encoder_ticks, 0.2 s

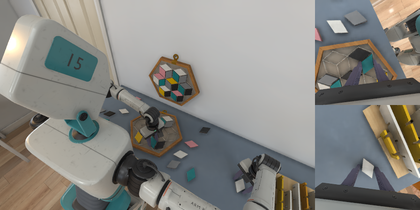R joints 64 97 -75 84 -86 79 30, 316 -640 16, -1 0 -100, -69 -72 1, 58. L joints 92 -11 -96 89 -88 84 -16, 320 -133 38, 0 0 -100, -90 43 0, 43. Torso joints 313. Base. Camera -75 -358 834, 62 31 -72, 45 -89 0
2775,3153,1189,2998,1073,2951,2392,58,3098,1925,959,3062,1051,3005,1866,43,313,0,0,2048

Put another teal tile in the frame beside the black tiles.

2774,3153,1188,2999,1073,2947,2392,58,3098,1924,958,3063,1051,3004,1866,33,313,0,0,2048
